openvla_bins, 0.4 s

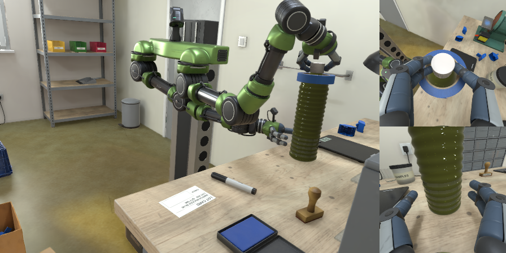R 378 41 1002, 47 28 -84, -88 10 -46, 101, tips 0 -59 146, 12 59 147, -12 58 147. L 406 -191 891, 34 37 86, 88 20 -44, 35, tips 0 27 145, 12 -26 147, -12 -25 146. Camera 550, 6 -94 -32

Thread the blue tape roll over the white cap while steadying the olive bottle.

128 128 128 128 128 128 206 128 128 128 128 128 128 128 128 128 127 126 129 128 128 128 42 128 128 128 128 128 128 128 128 128
